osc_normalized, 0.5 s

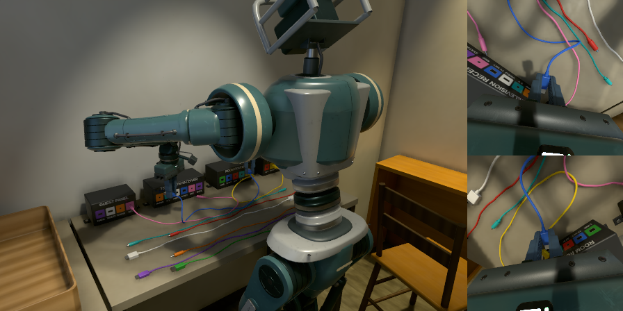R 433 -134 91, -1 -1 -100, 45 89 -1, 14. L 428 217 90, 1 0 -100, -49 87 0, 14. Base. Camera -541 634 609, 77 -54 -34, -57 -82 1

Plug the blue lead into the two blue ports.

[0.162, 0.255, -0.076, 0.004, -0.004, 0.563, 1.00, 0.132, -0.445, -0.044, 0.011, 0.003, -0.549, 1.00, 0.000, 0.000, 0.000]
